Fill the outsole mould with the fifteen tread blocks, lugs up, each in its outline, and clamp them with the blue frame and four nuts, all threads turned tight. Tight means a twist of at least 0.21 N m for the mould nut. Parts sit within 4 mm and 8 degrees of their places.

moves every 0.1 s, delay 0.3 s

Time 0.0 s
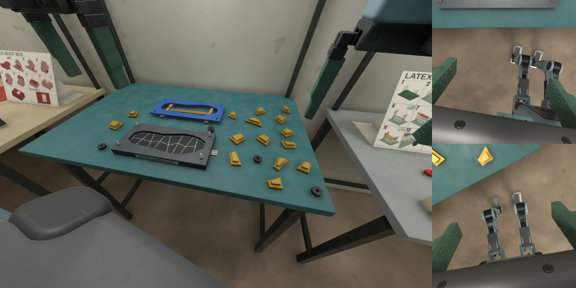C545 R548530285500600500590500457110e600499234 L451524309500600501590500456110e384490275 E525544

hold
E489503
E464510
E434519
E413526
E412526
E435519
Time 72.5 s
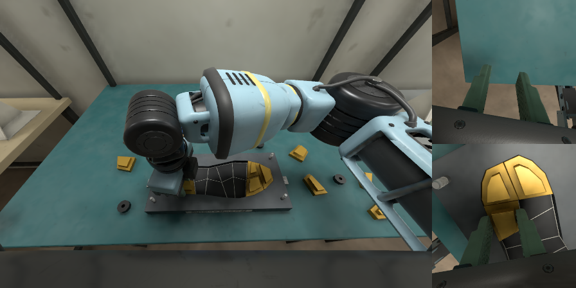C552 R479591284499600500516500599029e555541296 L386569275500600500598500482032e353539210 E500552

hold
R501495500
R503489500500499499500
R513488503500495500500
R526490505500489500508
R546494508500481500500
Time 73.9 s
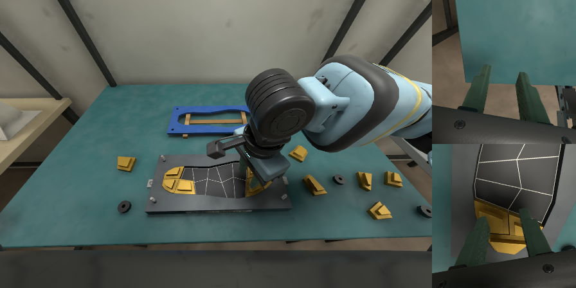C552 R524586287499600500452499587037e597541289 L386570275500600500598500482032e353539209 E500552

R570500487499469499500e557500436
R569500485499469499500e551496428
R568500483499469500500
R566500480499470500500
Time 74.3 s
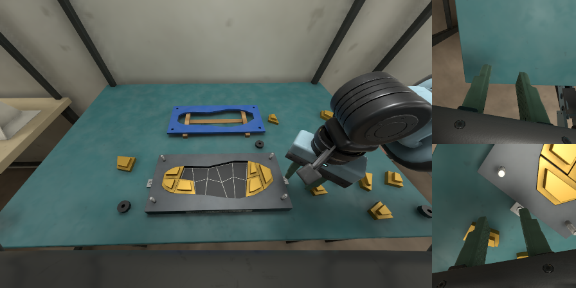C552 R554585284500600501418500557037e625544269 L386569275500600500598500482032e353539209 E500552

R561500478499472500500
R554501480500475500500
R546503482500479500500
R530504487500486500500
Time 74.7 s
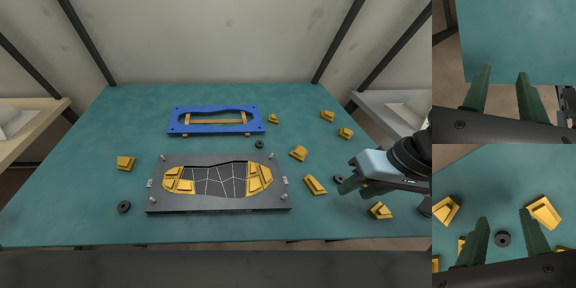C552 R582586276500600500401500516037e643542235 L386569275500600500598500482032e353539210 E500552

R514504494500493499500
R505503499500497499500
R501501500
hold
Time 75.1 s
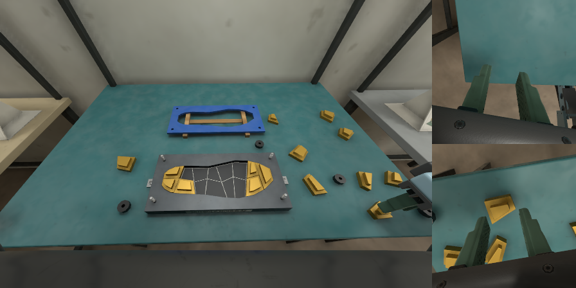C552 R599587269499600501400499490037e646539209 L386569275500600500598500482032e353539210 E500552

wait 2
R500501500
R500504500499500500500
R500508501
R500512501
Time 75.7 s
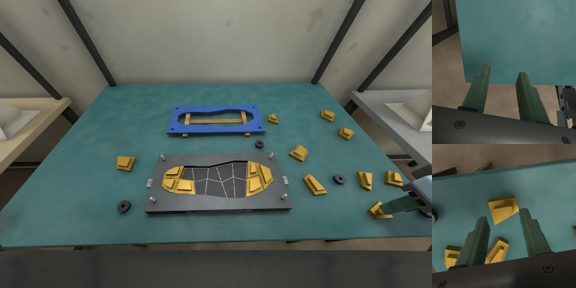C552 R600587269500600501401500489037e646539208 L386569275500600500598500482032e353539210 E500552

R500515500
R500514500
R500509500
R500505500
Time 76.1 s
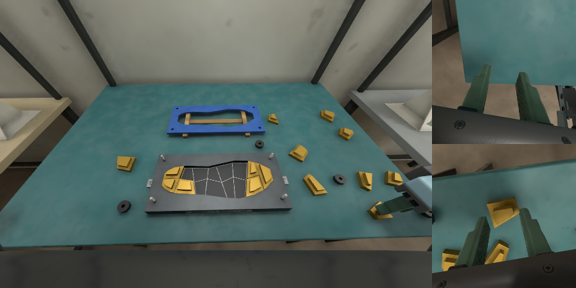C552 R600590269500600500401500489037e646539208 L386569275500600500598500482032e353539210 E500552

hold
hold
R500500500500500500476
hold
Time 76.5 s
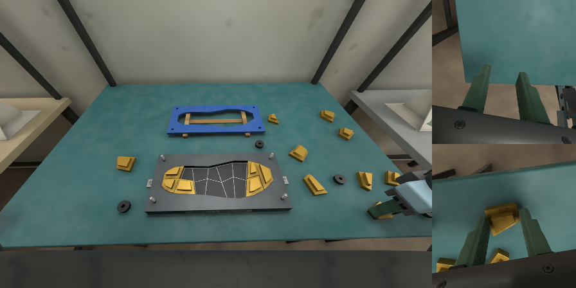C552 R600595269500600500401500489037e646539208 L386569275500600500598500482032e353539210 E500552

hold
hold
hold
hold
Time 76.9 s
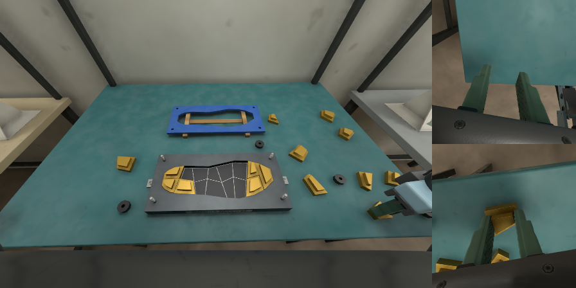C552 R600595269500600500401500489026e646539208 L386569275500600500598500482032e353539210 E500552

R498494501
R495486503500502500500
R484471508500508500500
R470459514500514500500
R455461520500520500500
R445472523500525500500e485498580
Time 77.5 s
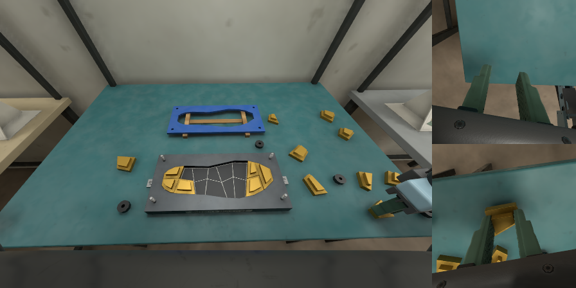C552 R599592270500600500401500490025e646539209 L386569275500600500598500482032e353539210 E500552

R439484523501529499500
R436493522501531499500
R433500520501531500500 L500500500
R434501519501531501500e452494565
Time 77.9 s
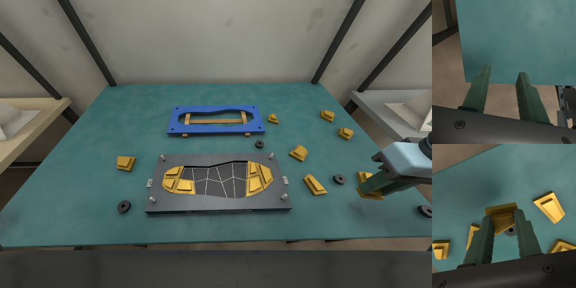C552 R581577277499600499402500517025e643541235 L386569275500600500598500482032e353539210 E500552

R433500517501531501500e446490558
R433499514501530500500e443490551
R432500512501530500500e440490544
R432500510501531501500e439490536
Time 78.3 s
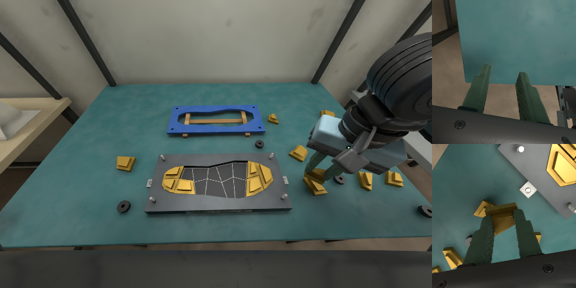C552 R553576286500600500419500559025e626538267 L386569275500600500598500482032e353539210 E500552

R432500508501531501500
R432501506501531501500
R431503505501530501500
R432509502501530500500e434495511
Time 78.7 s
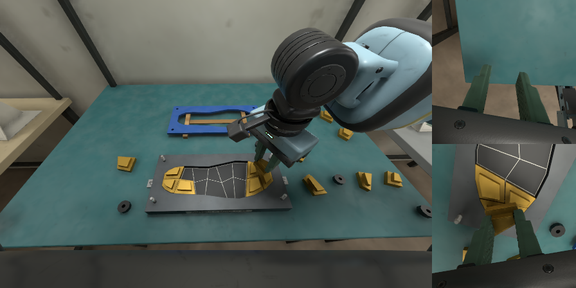C552 R524576292500600500453500588025e600534287 L386570275500600500598500482032e353539210 E500552

R443516501501525500500e445500506 Le500499500
R455521500501520501500e458505502
R473519500500512501500e477509501
R488511500500505501500 L500499500500500500500
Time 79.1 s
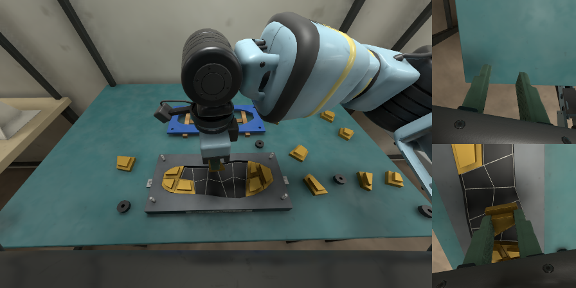C552 R495578294501600500495500600025e571532295 L386570275500600500598500482032e353539210 E500552

R498507501500502501500 L501500500
R500502501
L500500500
hold
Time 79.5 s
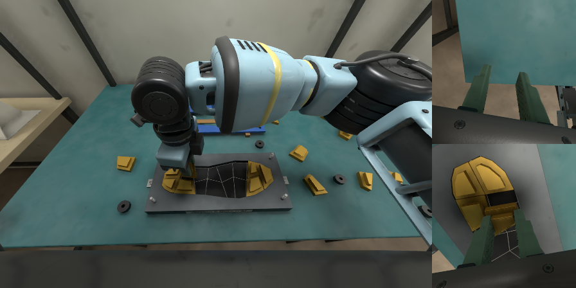C552 R482585293501600500515500599025e559534296 L386569275500600500598500482032e353539210 E500552

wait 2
R500501500
R500503500
R500505500500501500500
R500505500
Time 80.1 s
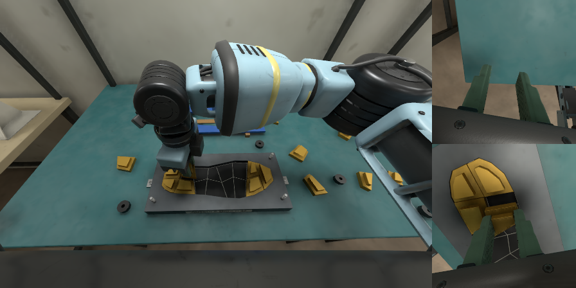C552 R482585294500600500516500599025e559534296 L386569275500600500598500482032e353539210 E500552

R500505500
R500505500
R500505501
R498503501
